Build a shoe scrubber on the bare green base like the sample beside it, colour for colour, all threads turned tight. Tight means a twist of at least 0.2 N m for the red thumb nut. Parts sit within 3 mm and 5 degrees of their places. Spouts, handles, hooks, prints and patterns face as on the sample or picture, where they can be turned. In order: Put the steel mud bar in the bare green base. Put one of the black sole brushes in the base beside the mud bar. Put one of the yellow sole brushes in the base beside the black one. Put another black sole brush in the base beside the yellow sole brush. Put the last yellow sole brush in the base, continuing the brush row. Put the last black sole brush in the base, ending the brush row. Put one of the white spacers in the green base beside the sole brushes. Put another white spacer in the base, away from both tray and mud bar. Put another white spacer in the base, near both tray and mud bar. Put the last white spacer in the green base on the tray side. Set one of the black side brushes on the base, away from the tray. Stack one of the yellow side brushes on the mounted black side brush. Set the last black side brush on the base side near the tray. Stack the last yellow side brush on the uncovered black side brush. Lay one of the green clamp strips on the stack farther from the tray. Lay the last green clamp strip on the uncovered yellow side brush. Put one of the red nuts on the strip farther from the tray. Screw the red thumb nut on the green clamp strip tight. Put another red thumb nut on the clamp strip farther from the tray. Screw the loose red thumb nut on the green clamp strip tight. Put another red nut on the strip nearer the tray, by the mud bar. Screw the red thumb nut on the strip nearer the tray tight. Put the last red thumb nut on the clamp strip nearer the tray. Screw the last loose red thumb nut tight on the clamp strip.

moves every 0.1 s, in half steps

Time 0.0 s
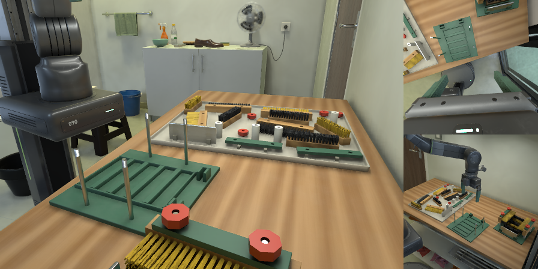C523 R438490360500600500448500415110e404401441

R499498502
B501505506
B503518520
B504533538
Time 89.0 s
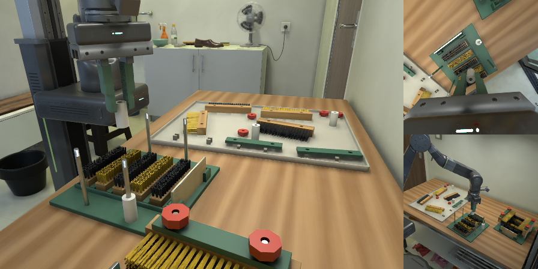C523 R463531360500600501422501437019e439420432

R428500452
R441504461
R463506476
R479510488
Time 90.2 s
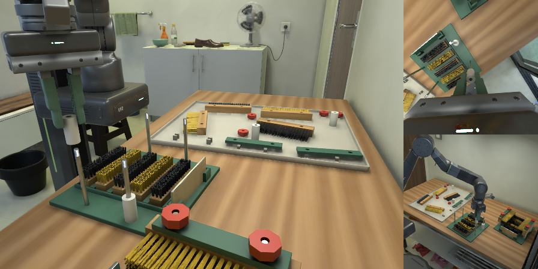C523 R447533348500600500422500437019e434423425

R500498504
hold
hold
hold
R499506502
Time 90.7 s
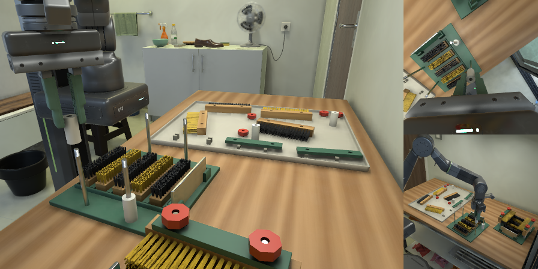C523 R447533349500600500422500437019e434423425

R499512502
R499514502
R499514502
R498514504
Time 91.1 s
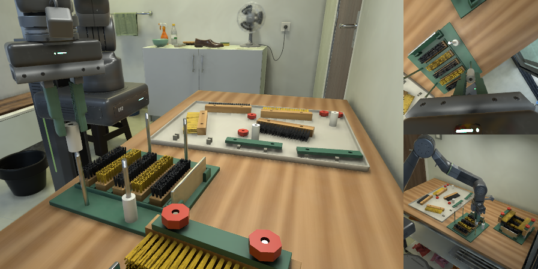C523 R447536349500600500422500437019e435424424

R498512504
R499512502
R499512502
R499510502
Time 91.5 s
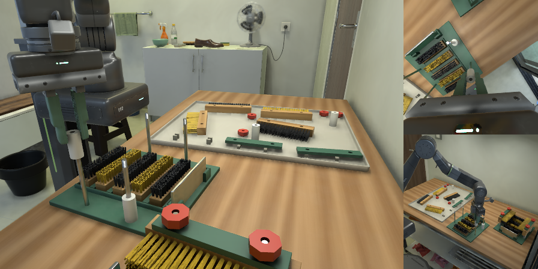C523 R447539349500600501422500437019e435425422

R499508502
hold
hold
hold
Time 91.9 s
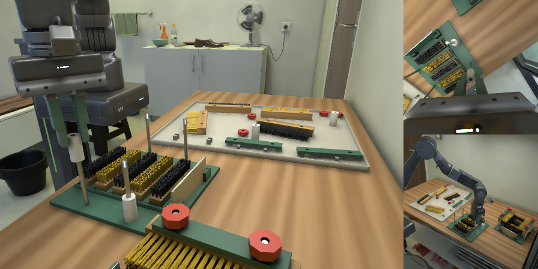C523 R447540349500600501422500437019e435426422

R499508502
R499520502
R499536502
R499548502
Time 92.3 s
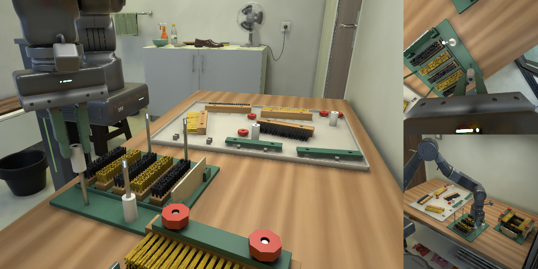C523 R447547349500600501422500437019e436428420

R499554502
R499554502
R499550502
R499544502
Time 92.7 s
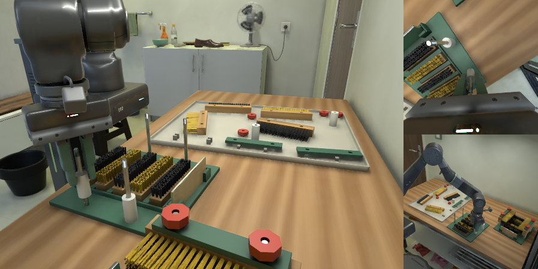C523 R447559349500600501422500437019e438434415

R499530502
R499518502
R499508502
hold
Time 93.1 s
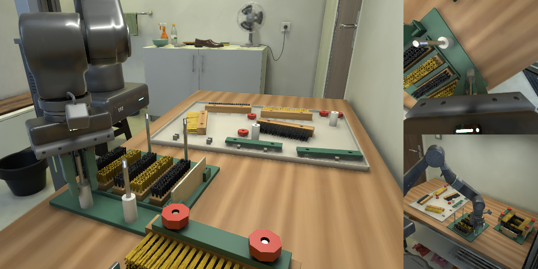C523 R447562349500600500422500437019e439437412

hold
R499498502500500500511
hold
hold
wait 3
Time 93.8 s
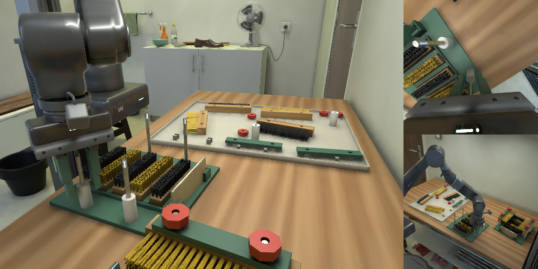C523 R447562349500600501422500437030e439437412

R499486502
R499472502
R499448502
R501428503
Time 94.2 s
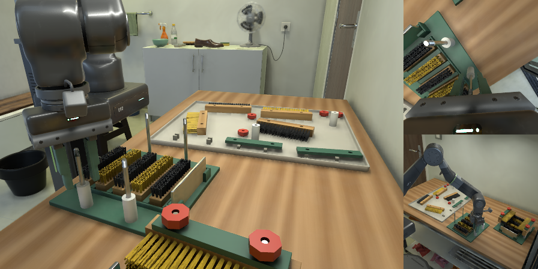C523 R447558349500600501422500437030e438433415

R501412503
R504412506
R517434519500498500500
R538462536500494500503
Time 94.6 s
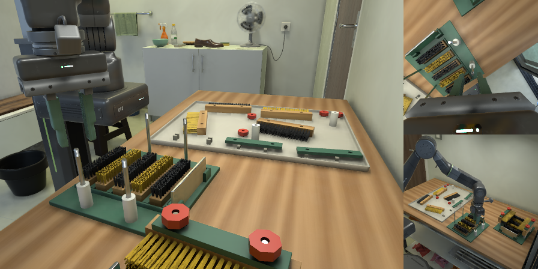C523 R449539350500600500422500437030e436425423

R559482553500492500500
R573494566500492500500
R581498572500490500500
R580500574500490500500
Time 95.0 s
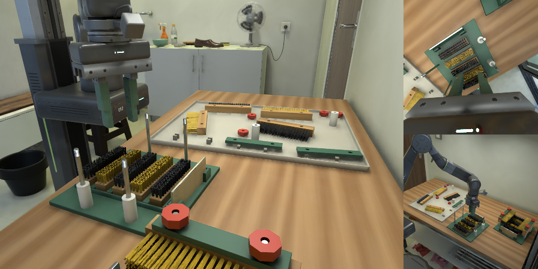C523 R464537364500600500427500432033e442420432

R580498574501490498500
R580498574501490498500
R580498574500490500500
R581500572500490500500
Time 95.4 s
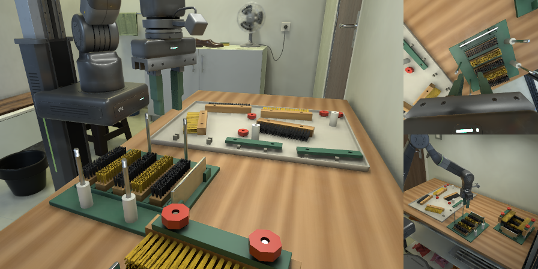C523 R482537379500600500432500426033e450418442

R581500572501490498500
R580502574501490498500
R578514573500490500500
R576528569500492500500
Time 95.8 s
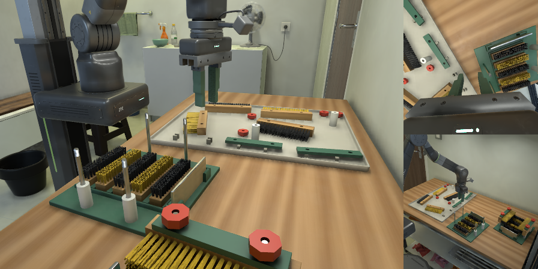C523 R500539395499600500438500421033e458419450

R575536567501492498500
R575538567501490498500
R574540568501490498500
R572538568500492500500
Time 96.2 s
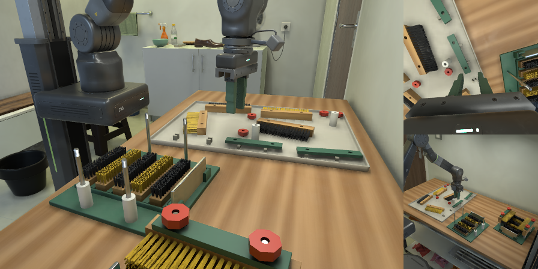C523 R517548410500600500444500417033e470424455

R565534560500492500500
R554530550501492498500
R536524532
R520516518
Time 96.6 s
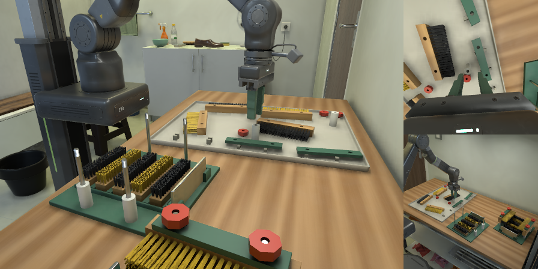C523 R529555420500600500448500415033e479429460

R506508510
hold
R498498499
R498498499500498500500
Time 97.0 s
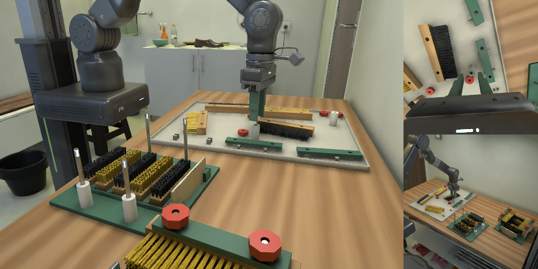C523 R531556421500600500448500415033e480430460

hold
hold
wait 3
R498498499
hold
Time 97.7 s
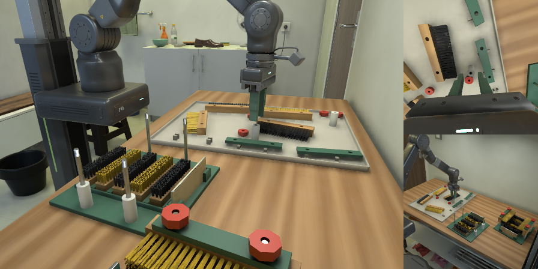C523 R530556421500600500449500414033e480430460

hold
hold
R499508502
R499516502
R499524502
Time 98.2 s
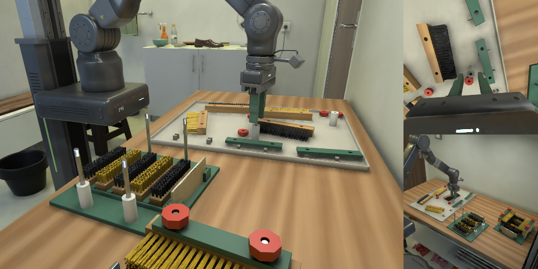C523 R531558421500600500449500414033e481431459

R497528501
R497526501
R498518499
R499508502
